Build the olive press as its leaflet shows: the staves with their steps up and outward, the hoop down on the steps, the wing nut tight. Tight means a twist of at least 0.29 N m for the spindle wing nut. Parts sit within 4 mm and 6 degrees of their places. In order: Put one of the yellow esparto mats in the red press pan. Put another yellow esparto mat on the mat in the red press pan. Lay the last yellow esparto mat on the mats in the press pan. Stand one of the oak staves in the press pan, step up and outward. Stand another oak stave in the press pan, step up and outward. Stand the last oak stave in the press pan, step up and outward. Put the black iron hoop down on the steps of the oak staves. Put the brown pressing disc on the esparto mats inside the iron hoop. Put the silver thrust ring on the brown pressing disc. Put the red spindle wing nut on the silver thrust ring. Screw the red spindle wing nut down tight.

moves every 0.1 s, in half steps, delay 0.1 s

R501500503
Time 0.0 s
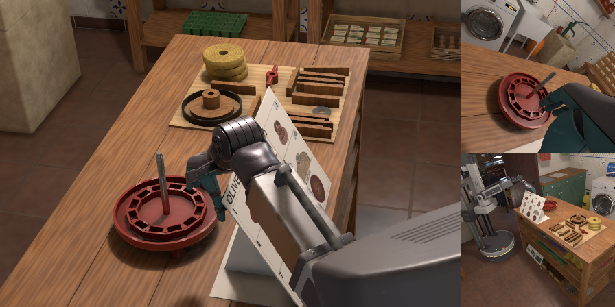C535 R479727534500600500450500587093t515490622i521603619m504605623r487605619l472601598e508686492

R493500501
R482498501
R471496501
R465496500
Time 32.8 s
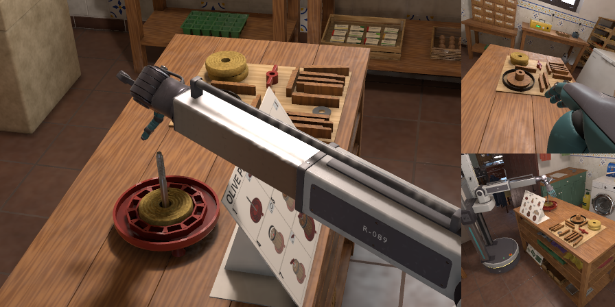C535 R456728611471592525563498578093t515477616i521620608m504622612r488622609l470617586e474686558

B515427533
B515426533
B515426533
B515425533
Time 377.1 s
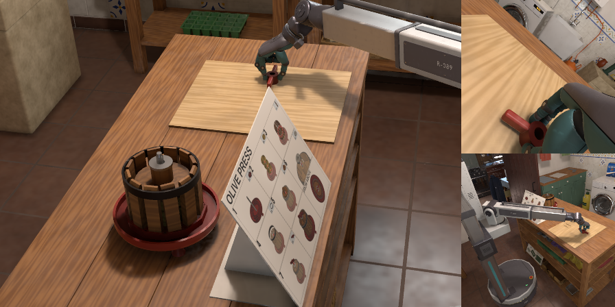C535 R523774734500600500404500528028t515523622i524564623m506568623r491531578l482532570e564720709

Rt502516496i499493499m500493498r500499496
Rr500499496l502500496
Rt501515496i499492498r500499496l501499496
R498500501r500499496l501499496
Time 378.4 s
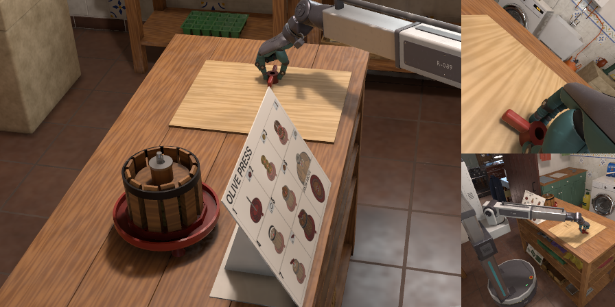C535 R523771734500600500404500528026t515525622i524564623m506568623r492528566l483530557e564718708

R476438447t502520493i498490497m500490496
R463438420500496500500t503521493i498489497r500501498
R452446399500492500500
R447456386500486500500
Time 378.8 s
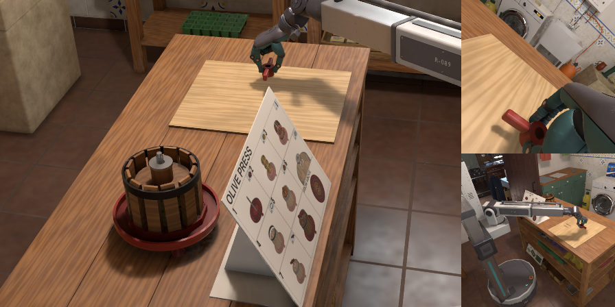C535 R517760721500600500404500527025t515525622i524564623m507568623r492529565l483530557e559707694

R445460382500480500500
R445462382500476500500
R445462382499474498500
R446462384497474499500
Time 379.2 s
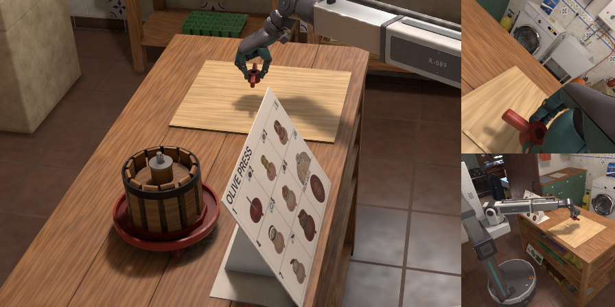C535 R506752696500600501401500512025t515525622i524564623m507568623r492529564l483530557e550700675

R446462384498474501500
R446462384498474501500
R445462382498474501500
R445462382498474501500
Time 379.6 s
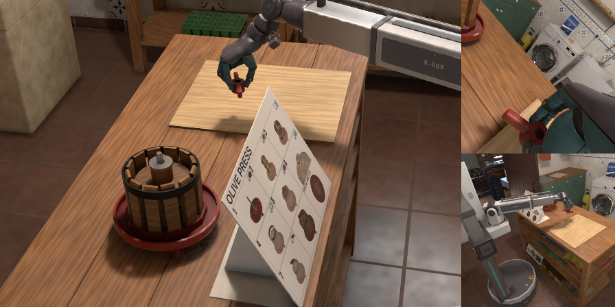C535 R494744671500600501400500494025t516525622i524564623m507568623r492529564l483530557e540694659

R445462382498474501500
R446462384498474501500
R446462384500474500500
R446462384500474500500
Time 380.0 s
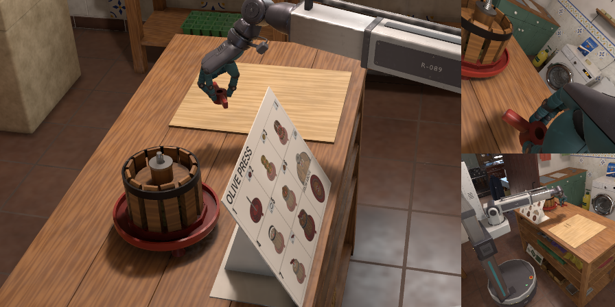C535 R483736646500600501403500475025t516525622i524564623m507568623r492529564l483530557e529687641

R446462384497474499500
R446462384497474499500
R446462384498474501500
R446462384498474501500
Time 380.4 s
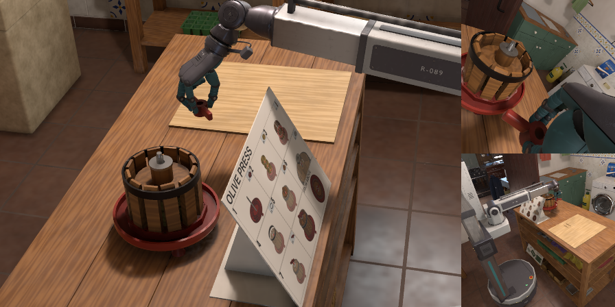C535 R472728620501600501410501457025t516525622i524564623m507568623r492529564l483530557e517680624

R446462384498474501500
R445462386498476501500
R449466389498480501500
R453474401498488501500
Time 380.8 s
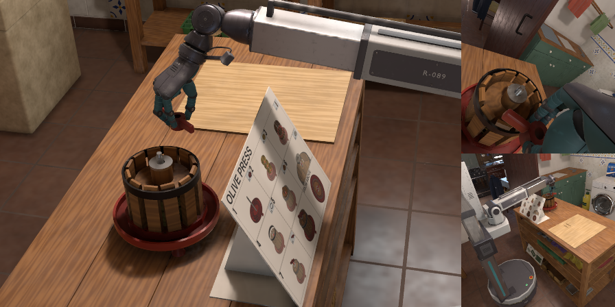C535 R461721595501600501419501441025t516525622i524564623m507568623r492529564l483530557e503674607

R461486416498494501500
R474500444
R485512469
R494510489
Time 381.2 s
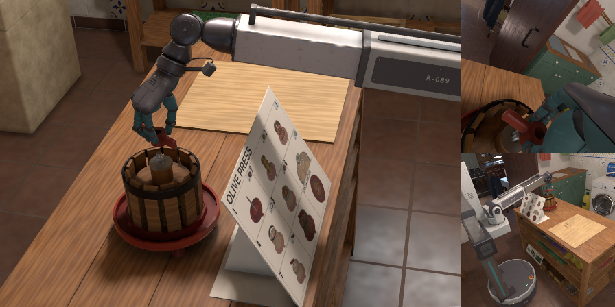C535 R453719579500600500422501438025t516525622i524564623m507568623r492529564l483530557e497674596

hold
hold
hold
hold
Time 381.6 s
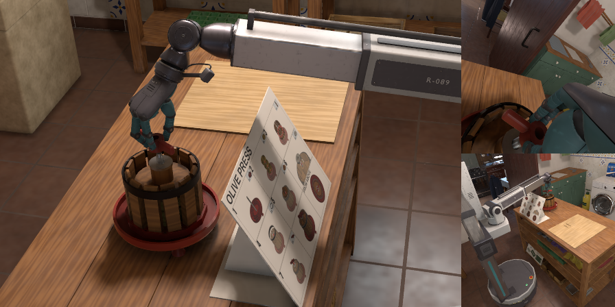C535 R453720578500600500422500438025t516525622i524564623m507568623r492529564l483530557e497674596

hold
R502498504
R503498505
hold
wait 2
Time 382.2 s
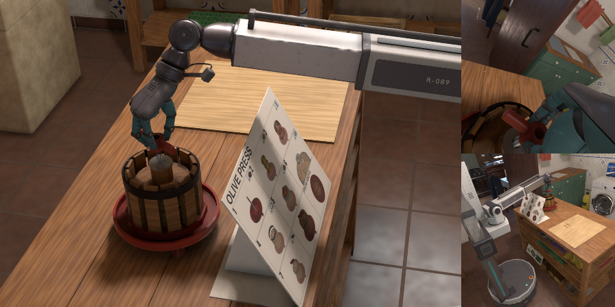C535 R453720579500600500422500438025t516525622i524564623m507568623r492529564l483530557e497674596

hold
R502502499499500503500
R504506498498500505500
R504508500497500506500
R503508501
R501508502499500503500
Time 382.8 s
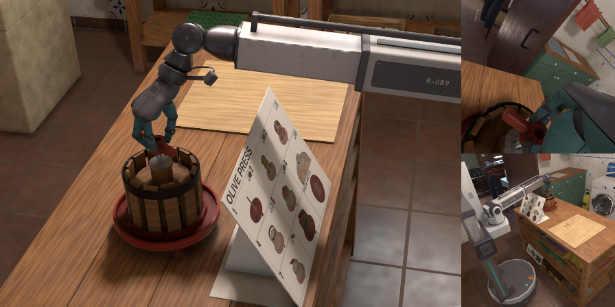C535 R454722578497600498422496438025t516525622i524564623m507568623r492529564l483530557e500677596

R501508502
R501508502
R501508502
R501508502
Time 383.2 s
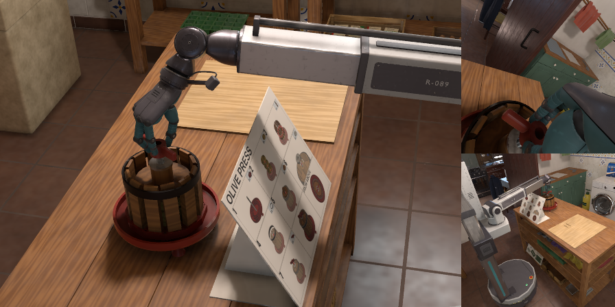C535 R454724578496600498422496438025t516525622i524564623m507568623r492529564l483530557e500679596

R499506503
hold
R501498502
hold
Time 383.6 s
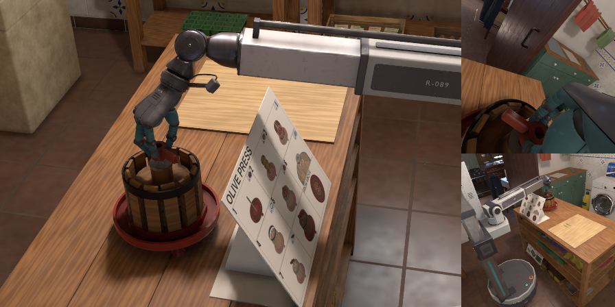C535 R454726578496600499422496438025t516526622i524564623m507568623r492529564l483530557e500680596

R499498503
hold
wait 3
R498498501498512501500
R498500501498528501500
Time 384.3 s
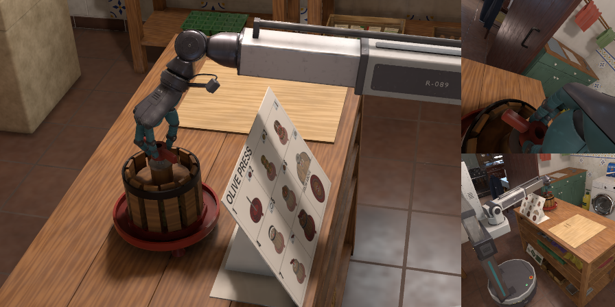C535 R454726578496600498420496441025t516525622i524564623m507568623r492529564l483530557e500680596

R498500501500536500500
R498500501500538500500
R496500502501538502500
R496500502501538502500t504520493m499489496
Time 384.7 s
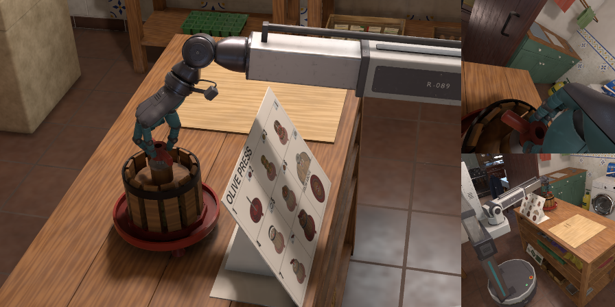C535 R454726578496600500407496464025t515526622i524564623m507568623r492529564l483530557e505680590

R498500501500538500500
R499500503500538500500
R497500504501538502500
R497500504501538502500
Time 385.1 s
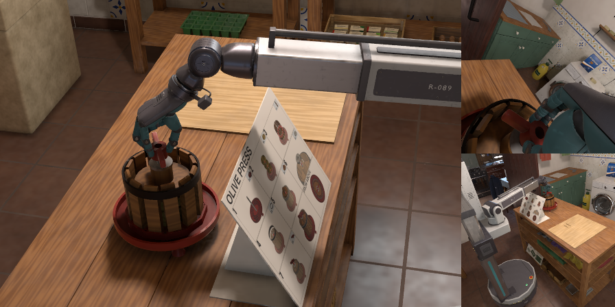C535 R453726578496600501400496492025t516526621i524564623m506568623r492529564l483530557e507680583

R499500503500538500500
R499498503500536500500
R499500503500536500500
R499500503501538502500
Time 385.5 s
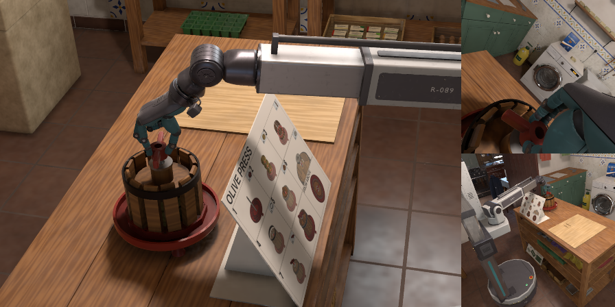C535 R453726578496600502402496519025t516526621i524564623m506568623r492529564l483530557e508680576

R499498503501538502500
R499498503500538500500
R499500503500538500500
R499500503500538500500
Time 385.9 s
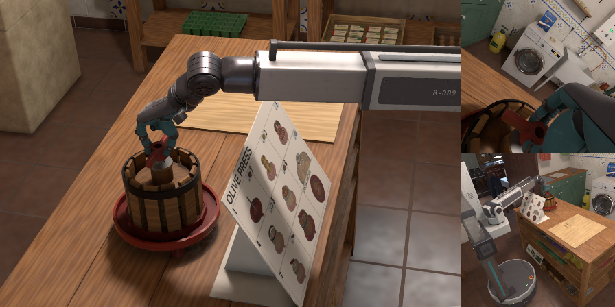C535 R453726578496600503411495546025t516526621i524564623m506568623r492529564l483530557e506680569

R499500503502538499500
R499498503502538499500
R499498503500538500500
R499500503500538500500
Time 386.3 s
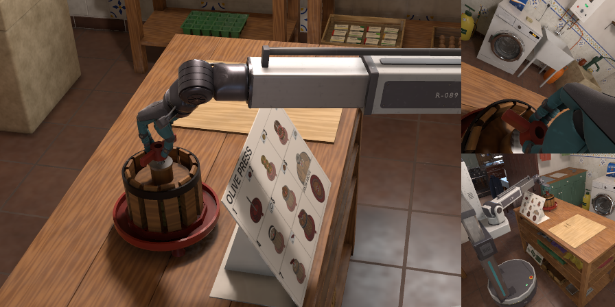C535 R452726579497600503427496569025t516526621i524564623m506568623r492529564l483530557e501680563

R499500503502536499500
R500498504502536499500
R500498504500538500500
R500500504500538500500
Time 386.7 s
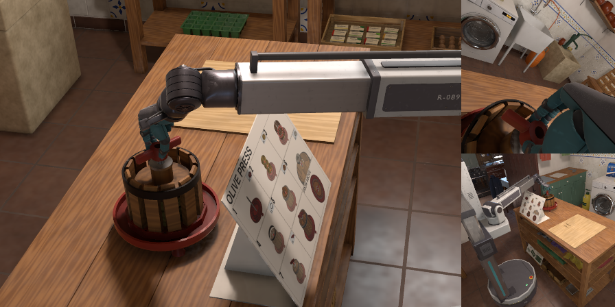C535 R452726579498600504449496586025t516526621i524564623m506568623r492529564l483530557e495680558

R500500504500538500500
R499498503500536500500
R499498503502526499500
hold
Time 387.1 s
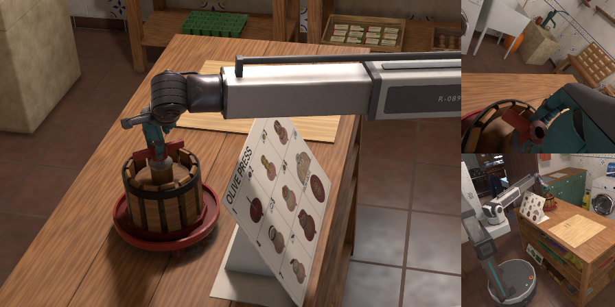C535 R452726579499600505471495596025t516526621i524564623m506568623r492529564l483530557e489680555

hold
R502500504t503517495i498490498m499491497
Rt501507498i499496499m500496498r500500499
Rt499500500i500500499m500501500r500500499
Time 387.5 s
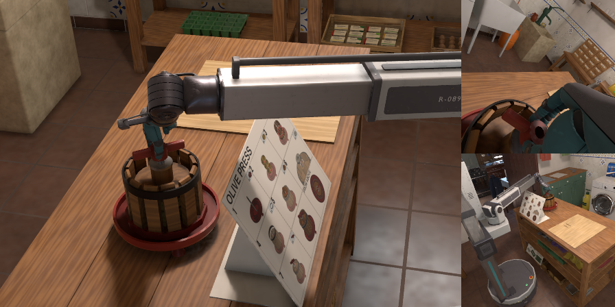C535 R452726579500600505472495596026t516526621i524565623m506568623r492529564l483530557e489680555

Rt499499500i500501500r499500500
Rm500501500r499500500
Rt500499500i500501500m500501500r500500499
Rt500498500i500502500m500502500r500500499
Rt499494500i500507500m500505500r500500502l500500502
